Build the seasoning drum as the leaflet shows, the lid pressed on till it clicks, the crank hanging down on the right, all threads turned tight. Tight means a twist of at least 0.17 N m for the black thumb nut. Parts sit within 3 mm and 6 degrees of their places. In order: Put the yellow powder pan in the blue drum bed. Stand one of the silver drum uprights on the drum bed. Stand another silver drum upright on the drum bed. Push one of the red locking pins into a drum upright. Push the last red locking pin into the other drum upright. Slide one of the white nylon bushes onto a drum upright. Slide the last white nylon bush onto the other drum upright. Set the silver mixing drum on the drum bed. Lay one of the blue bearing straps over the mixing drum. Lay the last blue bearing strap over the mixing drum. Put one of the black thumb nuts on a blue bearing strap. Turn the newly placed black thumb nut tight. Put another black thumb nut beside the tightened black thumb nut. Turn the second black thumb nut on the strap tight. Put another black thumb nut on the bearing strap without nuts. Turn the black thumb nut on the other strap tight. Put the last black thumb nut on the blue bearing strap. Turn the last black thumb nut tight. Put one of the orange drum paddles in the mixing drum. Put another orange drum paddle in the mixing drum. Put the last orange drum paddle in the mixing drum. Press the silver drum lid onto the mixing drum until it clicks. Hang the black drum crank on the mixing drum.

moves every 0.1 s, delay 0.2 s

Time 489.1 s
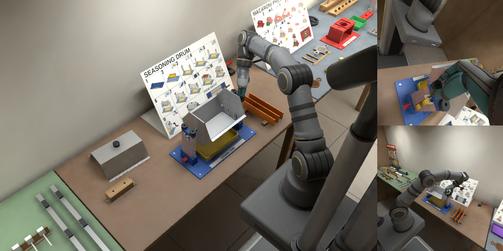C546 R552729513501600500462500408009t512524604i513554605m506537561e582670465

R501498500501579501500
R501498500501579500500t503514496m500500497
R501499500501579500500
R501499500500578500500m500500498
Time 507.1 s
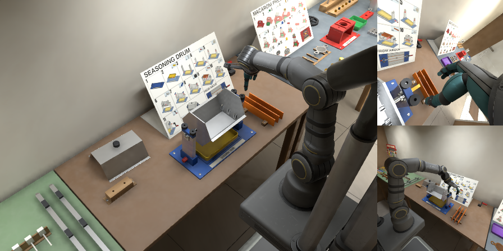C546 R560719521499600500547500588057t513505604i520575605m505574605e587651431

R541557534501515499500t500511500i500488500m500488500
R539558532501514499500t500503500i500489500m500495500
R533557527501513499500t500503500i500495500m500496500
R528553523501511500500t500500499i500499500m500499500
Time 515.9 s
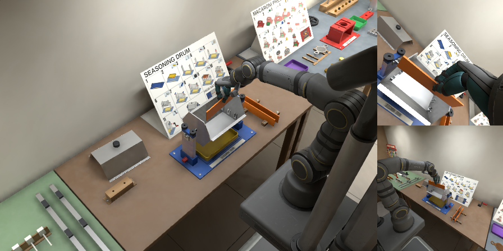C546 R529710488501600500432500573000t512533604i521543606m505545605e597650410

hold
hold
hold
hold
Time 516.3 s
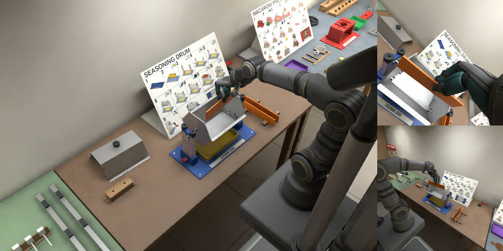C546 R529710488501600500432500573000t512533604i521543606m505545605e597650410

hold
hold
hold
hold
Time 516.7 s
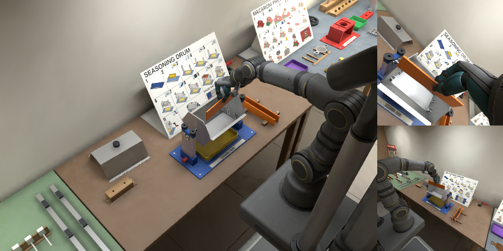C546 R529710488501600500432500573000t512533604i521543606m505545605e597650410

hold
hold
hold
hold
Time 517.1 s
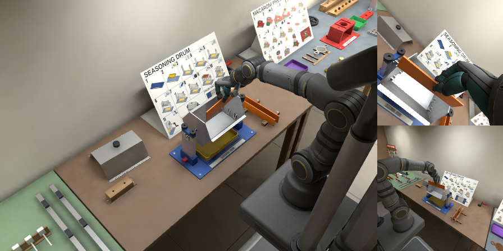C546 R529710488501600500432500573000t512533604i521543606m505545605e597650410

hold
hold
hold
hold
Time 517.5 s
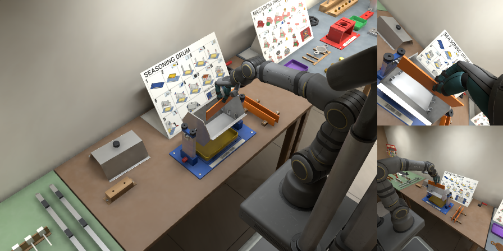C546 R529710488501600500432500573000t512533604i521543606m505545605e597650410

hold
hold
R498500502502497502500
R497501503503494503500
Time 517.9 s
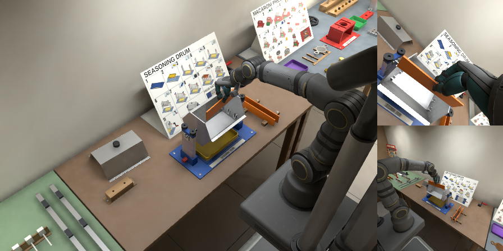C546 R529710488501600500432500573000t512533604i521543606m505545605e597650410

R497504503503491503500
R498507503502491502500
R499514502501493501500
R499521502
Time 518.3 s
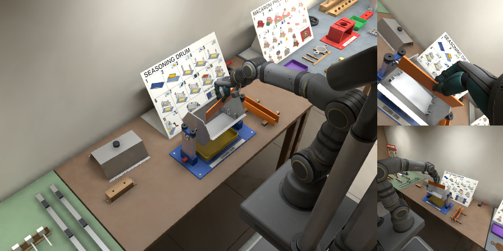C546 R529710488498600502428497570000t512533604i521543606m505545605e597650410

R499530501
R500537501
R500541501
R500541501
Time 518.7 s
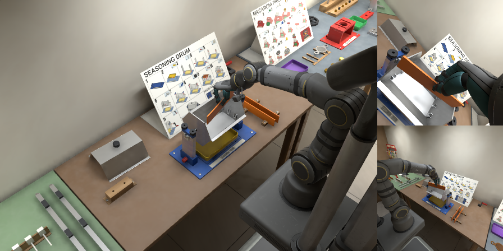C546 R528716488497600503424496565000t512533604i521543606m505545605e597650412

R500536501
R500529501
R500520501
R500513500
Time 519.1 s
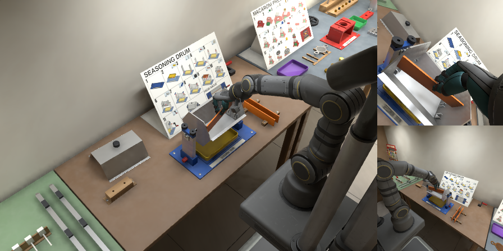C546 R528728489497600503424496565000t512533604i521543606m505545605e595650416

hold
R501504500
hold
R500501501
